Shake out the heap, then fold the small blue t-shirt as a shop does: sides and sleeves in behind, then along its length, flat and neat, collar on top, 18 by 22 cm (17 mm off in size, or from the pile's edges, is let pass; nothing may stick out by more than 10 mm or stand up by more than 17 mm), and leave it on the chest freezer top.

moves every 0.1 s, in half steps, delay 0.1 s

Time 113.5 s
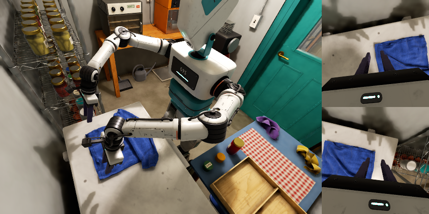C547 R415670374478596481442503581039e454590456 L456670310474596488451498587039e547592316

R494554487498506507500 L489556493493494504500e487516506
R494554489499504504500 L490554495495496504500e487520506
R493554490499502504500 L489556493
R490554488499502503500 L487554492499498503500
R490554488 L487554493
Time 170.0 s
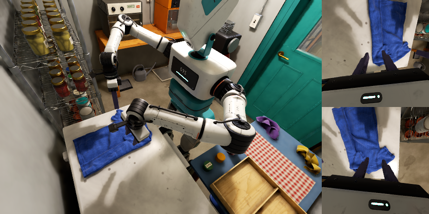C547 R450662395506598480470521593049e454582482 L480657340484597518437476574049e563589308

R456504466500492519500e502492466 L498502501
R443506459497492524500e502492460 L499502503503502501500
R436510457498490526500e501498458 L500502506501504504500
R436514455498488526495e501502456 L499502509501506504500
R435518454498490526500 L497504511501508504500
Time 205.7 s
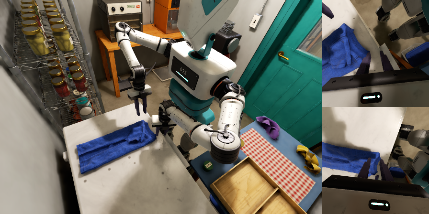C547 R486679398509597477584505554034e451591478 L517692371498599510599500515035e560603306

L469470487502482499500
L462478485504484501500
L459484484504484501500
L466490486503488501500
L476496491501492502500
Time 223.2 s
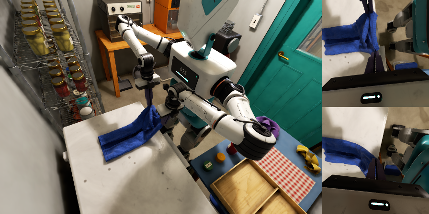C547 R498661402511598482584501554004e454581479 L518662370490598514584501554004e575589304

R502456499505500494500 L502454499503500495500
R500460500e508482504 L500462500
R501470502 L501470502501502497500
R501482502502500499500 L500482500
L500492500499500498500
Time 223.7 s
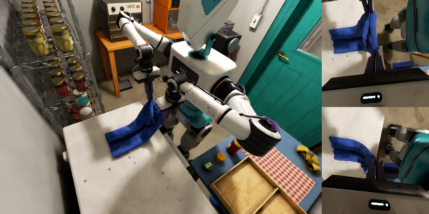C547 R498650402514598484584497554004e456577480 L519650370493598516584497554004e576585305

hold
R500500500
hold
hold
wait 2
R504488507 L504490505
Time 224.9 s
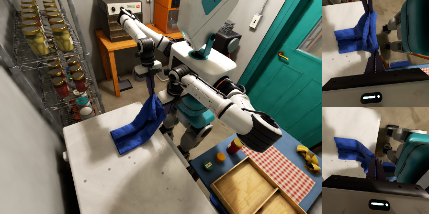C547 R500644405515598485584495554004e457575483 L521644373495598517584495554004e575582306

R476508484 L476510484e492502501
R469512481501500497500 L469512481501500497500
R466514479501500497500 L466512479501500497500
R466514479503500497500 L466516479503500497500
R466514479503500497500 L466516479503500497500
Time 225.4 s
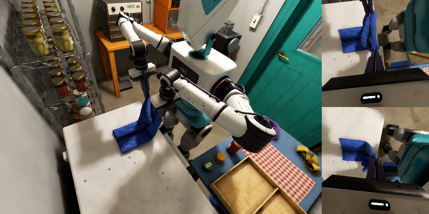C547 R493646401518597487584492554004e455579481 L513646368497598519584492554004e572583306

R467516481501500497500 L469514481501500496500
R467516481501500497500e496510487 L469514481501500496500
R469516482503500495500e497510484 L469516481503500495500
R469516481505500494500 L469518481505500494500
R469518481505500494500 L469518482505500494500e479506507
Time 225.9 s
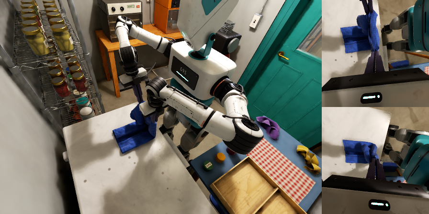C547 R484651395522597489583487554004e454582477 L505651363502598522584486553004e566587307

R469520482504500492500 L469518482505500494500e479506507
R472520484504502492500 L469520482505500494500
R471520482505502494500 L471522482503498495500
R471522482505500494500 L471522482503498495500
R472524484505500494500 L473522481504500492500
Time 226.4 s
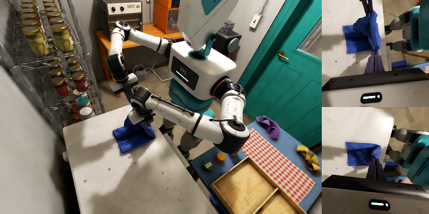C547 R476656390528596494583479552004e452587470 L496656358508596526582479553004e560591308

R474526483505500494500 L474524483504500492500
R474526483503500495500 L474526483503500495500
R476526484503500495500 L476528484503500495500
R479522488503500495500 L479522488503500497500
R485516492503500497500 L485516492501500497500
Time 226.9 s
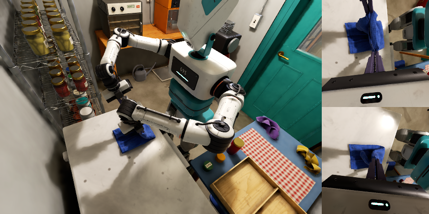C547 R469663386534594497581472552004e451593463 L490663354514594530581472552004e552596311

L494508495
R499500498500500500500 L499502498
hold
R500500500
hold
hold
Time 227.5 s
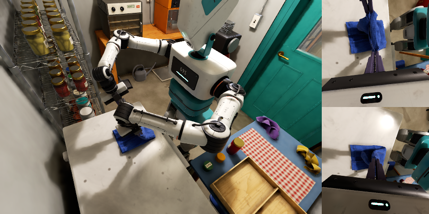C547 R467664385535594498581471552004e452595461 L488665353515594530581471552004e550598312

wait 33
R504492499498498501500 L504494501
R508484499496496501500 L509486503499500503500
R515476500493492504500 L514478506497500505500
R520472498491488505500 L519474507498500507500e524476490
R525472498489486504500 L523474507498500507500e528476489
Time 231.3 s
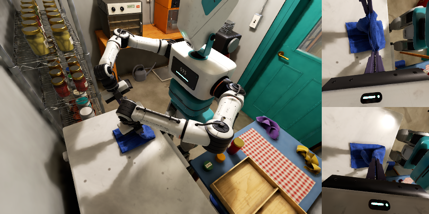C547 R469661385534594496579474555004e452593462 L490662353513595529581473552004e553596311

R527474500489484504500 L526478509497500505500
R529480499487480506500 L526484511498500507500
R534488500485478507500 L528490510498500507500
R537494499485478505500e501490516 L531496511498500507500
R538496501485476505500e500492515 L531500511498500507500
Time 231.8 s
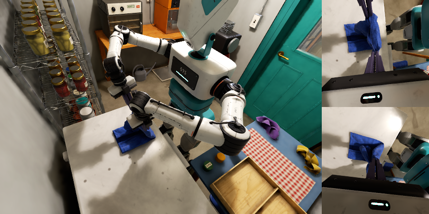C547 R477656385530595490570486570003e452591466 L497657356506596527583480553004e561592307

R538498501485476507500 L531500511500500506500
R536500501485476507500 L528502510499500504500
R532508500487478504500 L521510508499500504500
R523516501490482503500 L514518506
R515528500496488501500 L508526504
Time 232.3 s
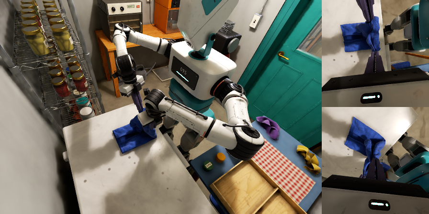C547 R487656385527595483553500585003e451590470 L505657359500597525584486553004e569592304

R506534500498494501500 L503530501
R503530501 L502526499
R500522500 L500518500
L500510500
R500504500
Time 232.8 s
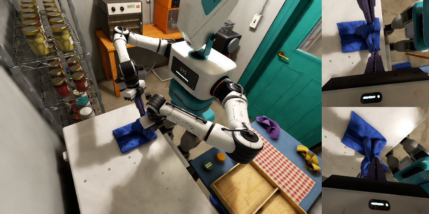C547 R489663385527595482548503588003e451594469 L506664359501597525584486553004e570595303

hold
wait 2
R498500501
R492498502504506499500 L494496500
R485494507508514498500 L489492499499500498500
R475494508511520496500 L480492498501500496500
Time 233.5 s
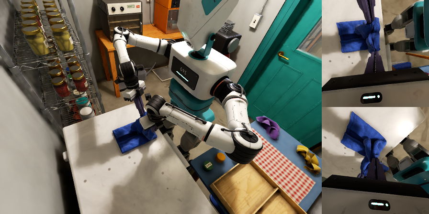C547 R488663385527595483550501587003e450594469 L505664359501597525584486553004e569596303

R465494509515526493500 L473492496502500493500e471488513
R461496508517528493500 L470494493502500493500e469492514
R460498506517528493500 L468496493502500493500
R461500504517526493500 L468500491502500493500
R463504501517526493500 L467504489504500492500
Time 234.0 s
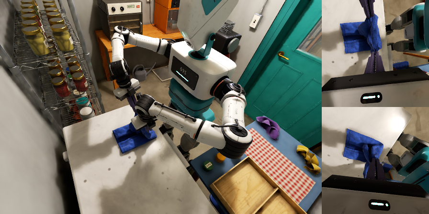C547 R479662387530595489568487572003e451593469 L498662358506596527583480553004e562594307

R461510498517524493500 L467508487505500494500
R463514495515522493500 L466512486505500494500
R467516494510516493500 L468514485504500492500
R470516491508510493500 L468516485505500494500
R471520488506506494500 L470518484505500494500
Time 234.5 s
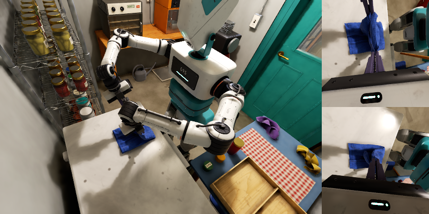C547 R469665386535594495580473554003e451595464 L489665354513594531581472552004e552598311

R474522485505502494500 L471522482503500495500
R474524485505500494500 L476524483502500493500
R476526484505500494500 L476526484502500493500
R478528484505500494500 L479528486505500494500
R479528486503500495500 L479530486505500494500e471514526
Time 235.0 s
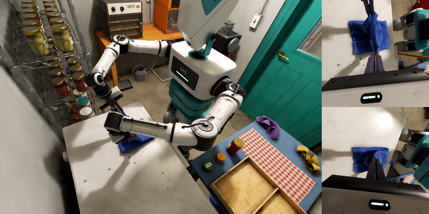C547 R462671383541591500579465550003e452601456 L482671350519592534579465550004e543604316

R481530487505500494500e511520463 L479532488503500495500e469520527
R482532489505500494500 L480530490503500495500e469524529
R484534488505500494500 L484534490504500492500
R485536492505500494500 L486536490502498493500
R487528493503500495500 L489528493503500495500
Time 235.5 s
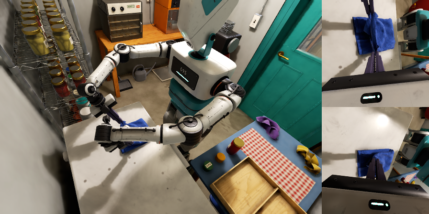C547 R457679379547588503576458549003e455608445 L477679346525589539577458548003e534610324

R492520496501500497500 L494520494501500497500
R497510499502500499500 L495510497
R500504500
L500500500
hold
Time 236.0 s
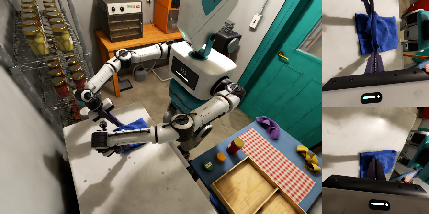C547 R455684378549587505575455548003e458613440 L475684345527588540575455548003e530614329

hold
hold
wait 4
R498504501499500498500 L500504500501500497500
R497510499 L499510498
R495516497501500497500 L497516497
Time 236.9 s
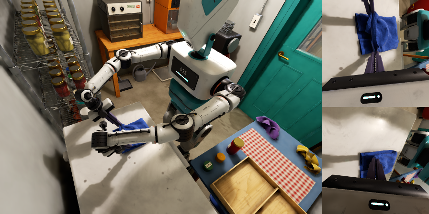C547 R455684378549587505575455548003e458613440 L475684345527587540575455548003e530614330

R495520497 L496518493501500497500
R495522497503500497500 L496520495
R493520498 L495520497501500497500
R497518499 L496516495
R498512501 L499512498e470522564
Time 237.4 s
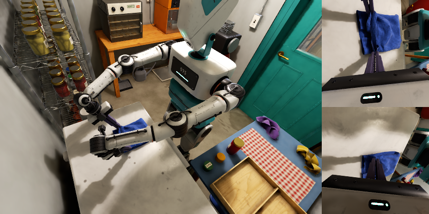C547 R454689377552585506574452547003e462618434 L474689344529586542574452547003e525619338

R498506501502500499500 Le477516553
hold
L499498496498500501500
hold
hold
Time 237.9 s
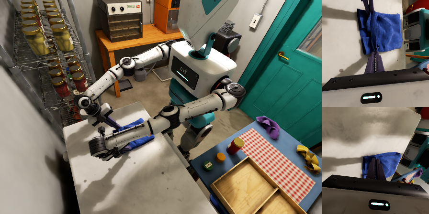C547 R454691377552585507574451547003e464619431 L474690344529586542574452547004e521622348

hold
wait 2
R497500499499500503510 L497502497499500503504e517480448
R497500499495500506509 L497500497497500505508e529464419
R497500499495500506500 L497496497498500507500
R497498499497500505515 L497498499495500506514
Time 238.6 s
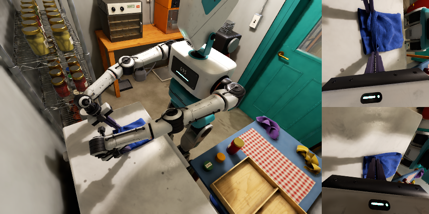C547 R453691377550586505575454548003e462618434 L473691343528587540575453548004e524619339

R497498499497500505500 L496500499495500506500
R497498499495500506521 L497498497498500507506
R497500499495500506500 L497498499498500507500
R497498497495500506500 L497498499495500506500
R495494497497500505500 L496494499497500505500
